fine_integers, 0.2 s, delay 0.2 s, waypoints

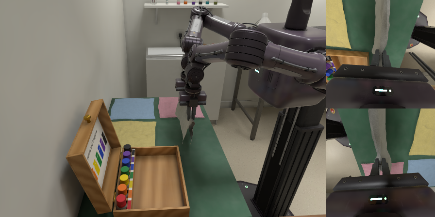R 380 -207 146, 0 0 -100, 99 -15 0, 8. L 400 -68 147, 0 0 -100, -99 14 0, 9. Base. Camera 693 739 681, -18 -85 -50, -98 20 1
37979,-20747,14645,-23788,-20518,15,784,40037,-6765,14670,20537,-23750,-20,861,0,0,0

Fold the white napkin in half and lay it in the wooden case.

37910,-20726,14649,-23803,-20472,32,816,39970,-6628,14617,20543,-23776,22,825,-52,5,-3
